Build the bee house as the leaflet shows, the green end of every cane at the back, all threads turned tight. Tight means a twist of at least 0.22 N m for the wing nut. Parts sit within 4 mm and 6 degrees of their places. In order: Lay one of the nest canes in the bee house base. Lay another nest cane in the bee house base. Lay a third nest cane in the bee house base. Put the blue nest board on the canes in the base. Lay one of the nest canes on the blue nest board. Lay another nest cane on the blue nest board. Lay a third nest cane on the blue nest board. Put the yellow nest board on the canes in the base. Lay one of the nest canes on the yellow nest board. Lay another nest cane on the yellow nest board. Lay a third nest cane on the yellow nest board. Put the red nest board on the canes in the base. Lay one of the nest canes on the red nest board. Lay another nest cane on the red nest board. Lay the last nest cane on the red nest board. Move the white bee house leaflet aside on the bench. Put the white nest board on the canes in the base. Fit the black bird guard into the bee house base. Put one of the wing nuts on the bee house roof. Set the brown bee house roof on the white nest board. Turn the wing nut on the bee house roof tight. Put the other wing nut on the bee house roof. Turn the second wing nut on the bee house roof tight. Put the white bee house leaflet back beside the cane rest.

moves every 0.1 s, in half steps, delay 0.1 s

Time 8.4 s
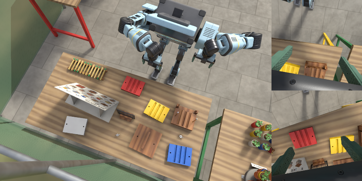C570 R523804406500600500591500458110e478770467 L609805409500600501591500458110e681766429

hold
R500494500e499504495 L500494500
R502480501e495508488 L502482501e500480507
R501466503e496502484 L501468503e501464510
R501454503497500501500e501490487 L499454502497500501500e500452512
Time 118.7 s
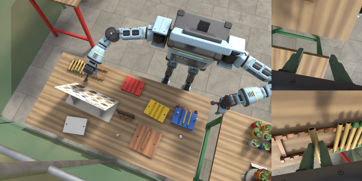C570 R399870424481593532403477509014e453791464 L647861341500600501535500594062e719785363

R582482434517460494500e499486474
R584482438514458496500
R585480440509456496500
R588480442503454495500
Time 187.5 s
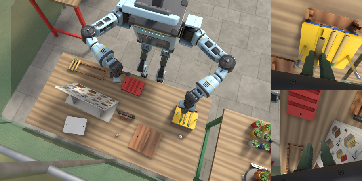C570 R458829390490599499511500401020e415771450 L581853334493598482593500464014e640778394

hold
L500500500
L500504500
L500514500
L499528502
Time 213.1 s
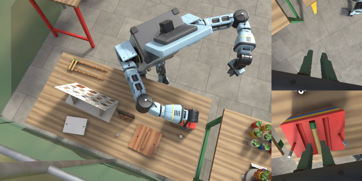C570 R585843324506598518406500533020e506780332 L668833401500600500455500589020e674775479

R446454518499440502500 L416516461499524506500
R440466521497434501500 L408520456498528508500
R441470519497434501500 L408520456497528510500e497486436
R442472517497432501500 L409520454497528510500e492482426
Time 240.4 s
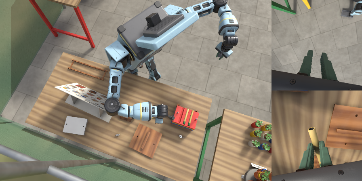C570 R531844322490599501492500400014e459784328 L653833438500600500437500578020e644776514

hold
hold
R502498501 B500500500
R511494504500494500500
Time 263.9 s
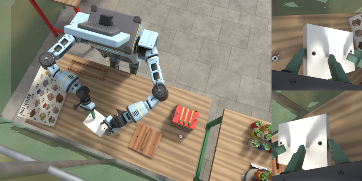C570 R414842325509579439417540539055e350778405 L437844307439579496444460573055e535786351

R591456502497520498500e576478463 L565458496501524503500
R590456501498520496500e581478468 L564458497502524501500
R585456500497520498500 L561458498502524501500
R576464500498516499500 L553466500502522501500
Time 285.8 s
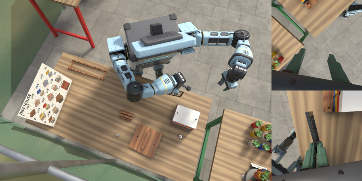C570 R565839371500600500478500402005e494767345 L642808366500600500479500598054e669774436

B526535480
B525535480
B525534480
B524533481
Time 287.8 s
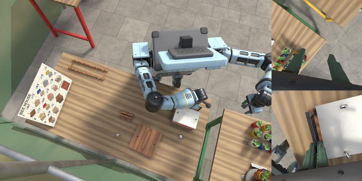C570 R595840346499600500464500407005e521768330 L670808329500600500494500600054e707774394

R501506503
R500502500
hold
hold
hold
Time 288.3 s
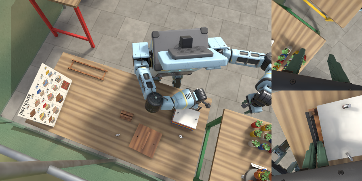C570 R595841346500600501465501406005e521769330 L670808330500600500494500600054e707774394

hold
hold
R502500501
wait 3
R513494498
R525488496
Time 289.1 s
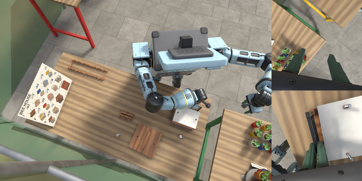C570 R595841346500600501465501406005e521769330 L670808330500600500494500600054e707774394

R532488497497500501500
R529490498
R517494498
R505498499
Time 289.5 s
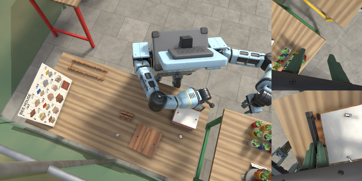C570 R601839345500600499465499406005e527769332 L670808330500600500494500600054e707774394

hold
hold
B499499500
B497494500
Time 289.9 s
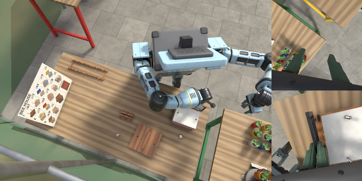C570 R602839345500600499465499406005e527769332 L670808330500600500494500600054e707774394

B494487500
B490480500
B488476500
B489478501
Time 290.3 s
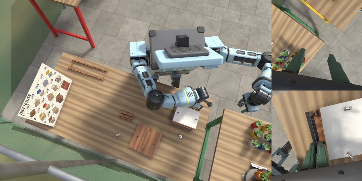C570 R595839348500600500465499406005e522769334 L664808332500600500494500600054e702774397

B493485501
B497494500
hold
hold
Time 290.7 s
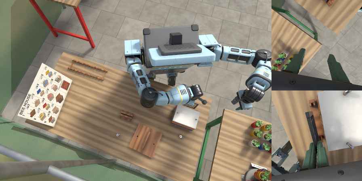C570 R589839351500600499465499406005e515769337 L657808335500600500494500600054e694774400

hold
L496498502
hold
hold
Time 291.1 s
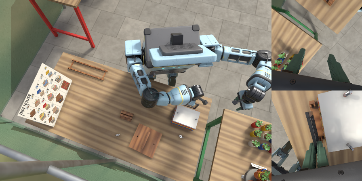C570 R590839350500600499465499406005e515769337 L658808335500600500494500600054e695774400

hold
hold
hold
R507498495
R517498491503500499500
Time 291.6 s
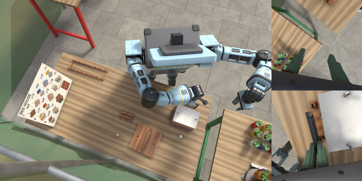C570 R590839350500600499465499406005e515769337 L658808335500600500494500600054e695774400

R523500483
R523504476
R513510482498500499500
R504516493
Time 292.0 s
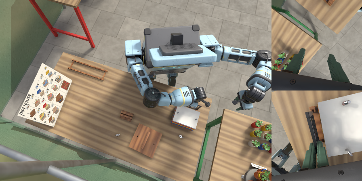C570 R594839346500600501465501406005e519771338 L658808335500600500494500600054e695774400

R500512500
hold
hold
hold
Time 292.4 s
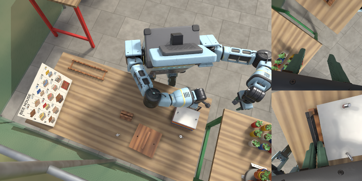C570 R594842346500600500465500406005e519772338 L658808335500600500494500600054e695774400

hold
R494494506
R489490512
R478486518497500494500
R472486521496498486500
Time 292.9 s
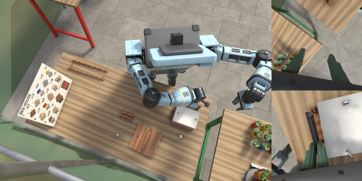C570 R593840348501600500465500406005e518771337 L658808335500600500494500600054e695774400

R473490515495494485500
R478496506495494488500
R490498501499496495500
R498500499501498498500
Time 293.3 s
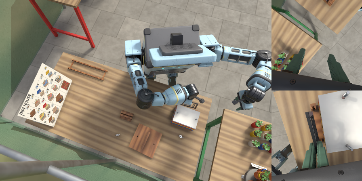C570 R587838350511599496468500405005e507768335 L658808335500600500494500600054e695774400

R500500500
hold
hold
B499504496
B498511488
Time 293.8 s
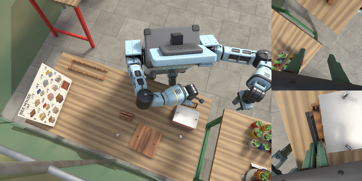C570 R587838350512599497469500405005e507768335 L658808335500600500494500600054e695774400

B497519480
B497525474
B496529469
B495531466
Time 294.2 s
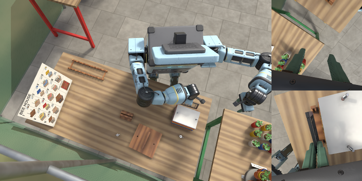C570 R590838350511599496463500407005e509768339 L660808331500600500499500600054e700774393

B495532466
B496530468
B497525472
B497519479
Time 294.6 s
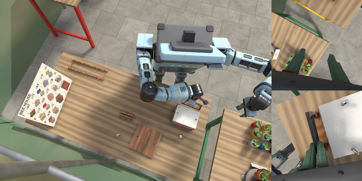C570 R597838349511599495453500412005e515768348 L664808322500600500511500599054e711774378

B498513486
hold
hold
hold
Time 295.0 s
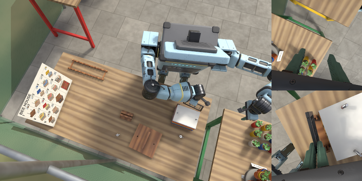C570 R599838349510599494450500413005e517768350 L665808319500600500514500599054e713774375

hold
hold
hold
R495500497500492500500
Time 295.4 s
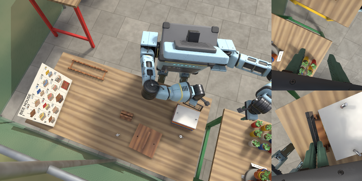C570 R598838348511599494450500413005e516768349 L664808319500600500514500599054e713774375

R488500493501482503500
R484500488506478513500
R485504487510480519500
R492514493507488516500
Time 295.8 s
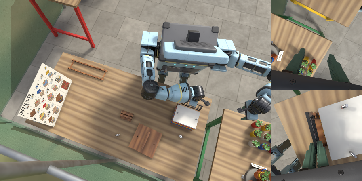C570 R595838347505600499462500408005e517769349 L664808319500600500514500599054e713774375

R498520499
R500514500
hold
hold
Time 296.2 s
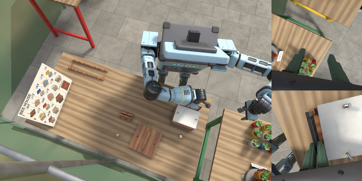C570 R595842346500600501465501406005e519771349 L664808319500600500514500599054e713774375

hold
R504498509500502500500 L501500503
R509496521501504503500 L500498504
R516492537501504503500 L499498506499502497500
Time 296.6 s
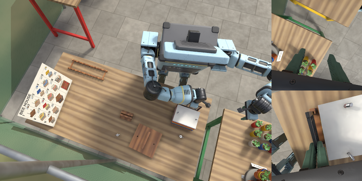C570 R595841347500600501464501407005e519771349 L664808319500600500514500599054e713774375

R523490548501506503500 L499498509
R526490552501508503500 L498496511499502497500
R527490550502506504500 L499496509
R523492536 L501500505
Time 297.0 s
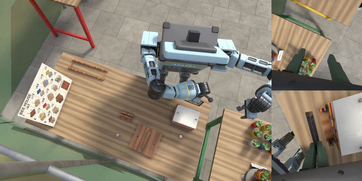C570 R601839359497600502459500409005e527768350 L664807322502600500515500599054e714774376

R518496522502502501500 L501500503
R508498509
hold
hold
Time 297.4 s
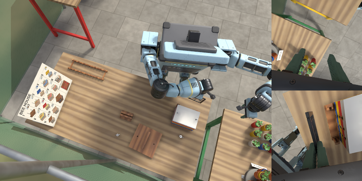C570 R603838362496600503458501409005e530768351 L664807322502600500515500599054e714775376

B501499500
B504494500
B511487499
R497500498 B518479499
B522475499
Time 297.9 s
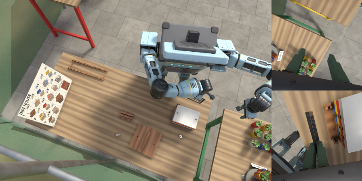C570 R600838360496600502458500409005e524768347 L660807320502600499515500599054e708775372

B521475498
B517479498
B511487499
hold
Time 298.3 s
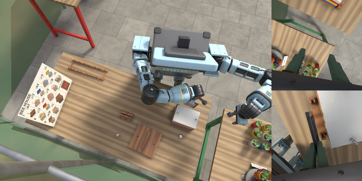C570 R587839352497600503458501409005e514768341 L647807311502600500516500599054e697774365

R505500503499500502500 L505502503500500500500
hold
hold
hold
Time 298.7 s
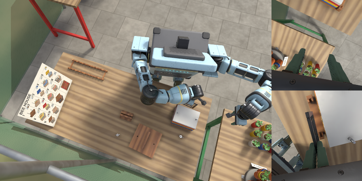C570 R588839352496600502458500409005e514768341 L648807312502600500516500599054e698774365

hold
hold
hold
R511498497498498499500 L501502498
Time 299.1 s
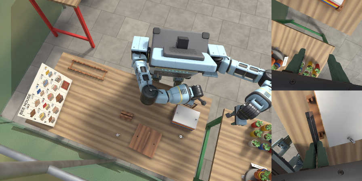C570 R587839352496600502458500409005e514768341 L647807312502600500516500599054e698774365

R523498492497496498500e519518499 L499502497
R533498475498492496500e519542495 L502504492501498503500
R537504464497488494500e516556493 L506504490
R524514474498490496500e509542496 L507504492501498503500
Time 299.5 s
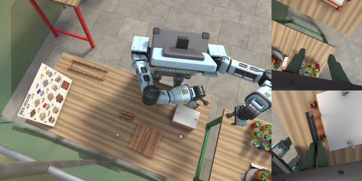C570 R592838350497600501461500408005e517772341 L648808311501600500515500599054e698775365

R508520491
R501514498
L499500502
hold
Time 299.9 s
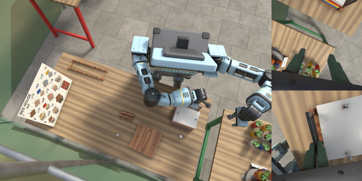C570 R595842346499600500465499406005e519779340 L648808310500600500515500599054e698775365

hold
R491496511 L500494504
R478490522500498500500 L498490511499502497500
R464484530502498501500 L497484517499504495500
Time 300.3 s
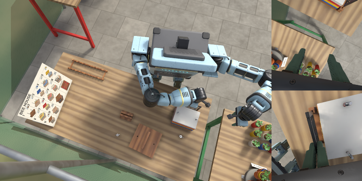C570 R594841348499600500465499406005e518778340 L648807310501600500515500599054e698775365

R453480533502498504500 L497480517499506495500
R455484522501500503500 L497486512
R466492508502502501500 L499494506501502498500
R481496501
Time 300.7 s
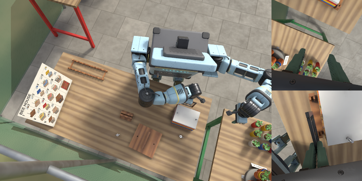C570 R584838353498600500466499406005e511775339 L648804314504600499518500598054e698774366

R496498500500502500500
hold
hold
R500500500
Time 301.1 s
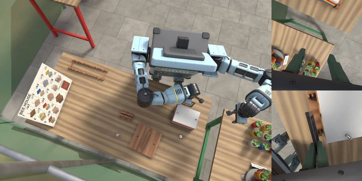C570 R583837353498600500465500406005e508775339 L648804314504600500518500598054e698774366

hold
B499502504
B494509515
R502500501 B489517529
B485523541
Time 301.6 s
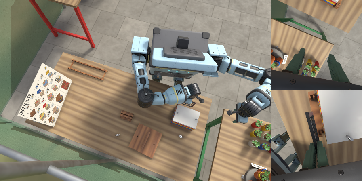C570 R587837354499600501467500405005e516775338 L653804317504600500515499599054e704774373

B482526547
B482526546
B485522539
B490515528
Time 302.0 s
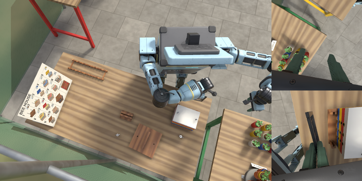C570 R607837364498600500479500402005e535775339 L677804335504600500503500600054e718774394

B496507513
hold
hold
hold
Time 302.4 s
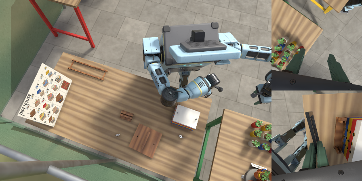C570 R614837368498600500484499401005e544775339 L686804343504600500498500600054e724774404

hold
hold
hold
hold
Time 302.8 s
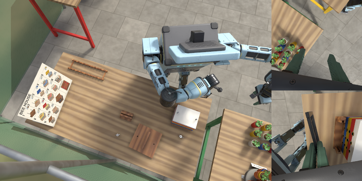C570 R614837368498600500484500401005e543775339 L685804343504600500498500600054e724774404

R488500493500502500500
R478498485500504500500 L501502498
R465498468500508500500 L502504497499498502500
R455498454500512500500 L502508492
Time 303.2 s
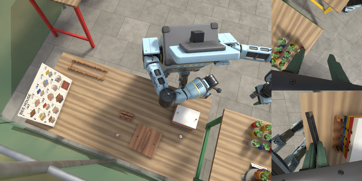C570 R611837366498600500483500401005e540775338 L685804342504600500498500600054e724774403

R447500440501516498500 L503512488501496503500
R445502431501518498500 L503514486501496503500
R450506434499518497500 L503512486501496503500
R459512447498516499500 L504510489501496503500
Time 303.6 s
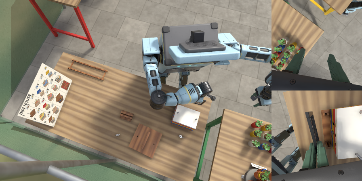C570 R599837352500600501470500405005e522776335 L686807340502600500495500600054e723775403

R477518468 L503506495499498502500
R491520488500502500500
R498514499
hold
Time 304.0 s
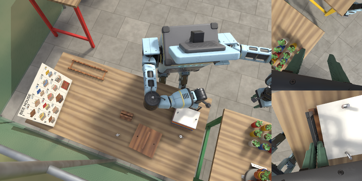C570 R594841346500600500465500406005e518778335 L687808339500600500493500600054e724775403

hold
hold
R502508501500502500500
R502516504
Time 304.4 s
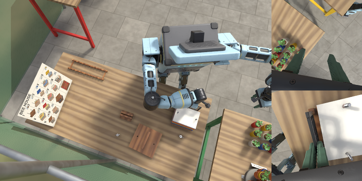C570 R595842346500600500465500406005e518778335 L687808339501600500494500600054e724775403

R501520503
R499518502
R499516502
R500512500
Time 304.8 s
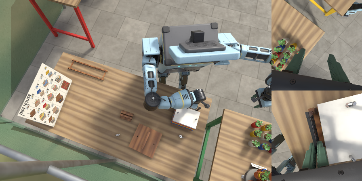C570 R595846347500600500464500407005e519781335 L686808339501600500494500600054e724775403

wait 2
R500500500
hold
R500502500
R500510500
